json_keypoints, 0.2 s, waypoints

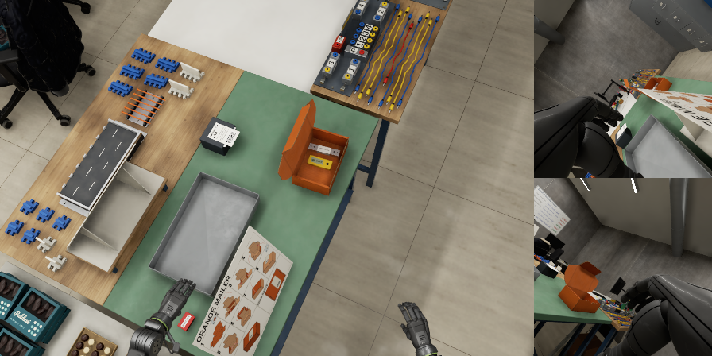R 499 -255 212, 63 34 -69, 68 18 71, 66, tips 13 0 105, 18 79 105, 3 79 105, -11 79 102, -23 80 90. L 472 423 318, 44 -1 -90, -81 43 -40, 81, tips 13 8 104, 17 -87 105, 4 -87 105, -11 -87 102, -24 -86 87. Base. Camera 210 13 1853, 41 12 -91, 11 -99 -8
{"right": {"points": [423.0, -296.6, 295.3, 469.8, -263.1, 181.6, 528.3, -247.5, 242.8], "thumb": [12.6, 0.0, 104.8], "index": [17.7, 78.8, 105.0], "middle": [3.1, 78.6, 105.2], "ring": [-10.5, 78.9, 102.2], "little": [-23.4, 79.8, 89.9]}, "left": {"points": [419.3, 424.0, 425.4, 431.7, 444.5, 297.5, 513.0, 401.2, 338.0], "thumb": [12.8, 7.8, 103.9], "index": [17.3, -87.0, 105.0], "middle": [3.8, -86.7, 105.5], "ring": [-10.7, -86.7, 102.3], "little": [-23.6, -85.8, 87.0]}, "base": [0.0, 0.0, 0.000]}

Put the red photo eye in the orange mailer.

{"right": {"points": [422.6, -296.1, 295.6, 469.6, -262.6, 182.0, 527.8, -247.2, 243.0], "thumb": [12.7, -0.2, 104.8], "index": [17.6, 78.1, 105.5], "middle": [3.6, 78.6, 105.2], "ring": [-10.5, 79.6, 102.1], "little": [-23.1, 79.1, 90.1]}, "left": {"points": [412.0, 478.0, 394.6, 419.0, 498.6, 266.3, 501.6, 454.6, 303.1], "index": [17.2, -86.9, 105.0], "middle": [3.8, -86.8, 105.4], "ring": [-11.0, -86.6, 102.3], "little": [-23.7, -86.0, 86.9]}}
